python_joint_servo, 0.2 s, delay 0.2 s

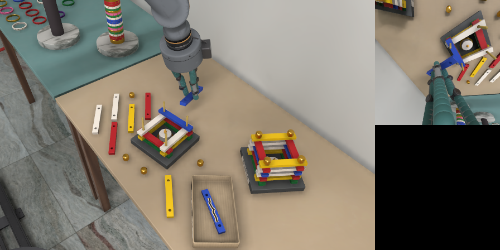R joints -16 32 61 77 6 31 36, 727 -68 153, 28 3 -96, -90 -32 -28, 22. Torso joints 862. Camera 256 -592 760, 45 51 -73, 78 -63 4
arm.servo_j([-0.280, 0.552, 1.066, 1.351, 0.104, 0.540, 0.625])
arm.gripper.move(0.022)
torso.move(0.862)

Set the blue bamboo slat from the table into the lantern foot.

arm.servo_j([-0.190, 0.499, 1.043, 1.381, 0.169, 0.665, 0.233])
arm.gripper.move(0.014)
